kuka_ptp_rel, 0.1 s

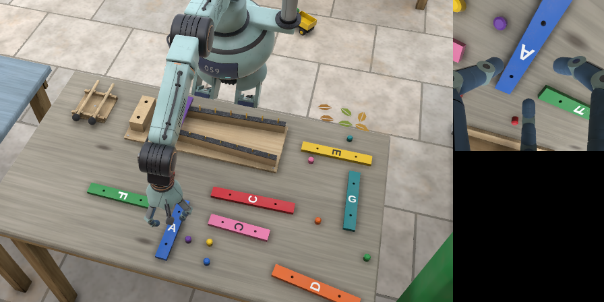R joints -3 64 39 -1 69 94, 675 33 74, 0 0 -100, -2 -100 0, 64, tips 0 -40 146, 34 20 146, -34 20 146. Torso joints 264. Base. Camera 1268 356 1235, -58 -15 -80, -26 97 0

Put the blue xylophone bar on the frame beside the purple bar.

PTP_REL {A1 0.05, A2 1.60, A3 -1.24, A4 0.00, A5 -0.33, A6 -0.04}
GRIP(64.0)
